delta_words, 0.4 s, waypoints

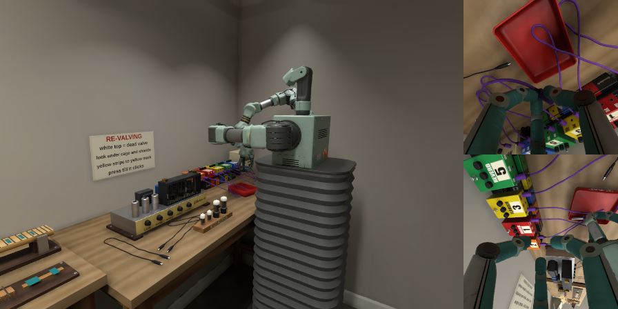R 22 208 1565, -40 91 -12, 28 0 -96, 33, tips 0 -24 147, 21 12 146, -21 12 147. L 74 351 1460, -15 97 16, -72 0 -69, 7, tips 0 12 145, 7 -9 143, -4 -9 143. Base. Camera 482, 0 17 98, 100 -1 0

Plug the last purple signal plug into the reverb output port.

R right 1 up 1 away 1 close 1t500501500i501500500m500500500 L left 23 near 11 ccw 3 open 13t500475485i476519479m521520479 B496498478
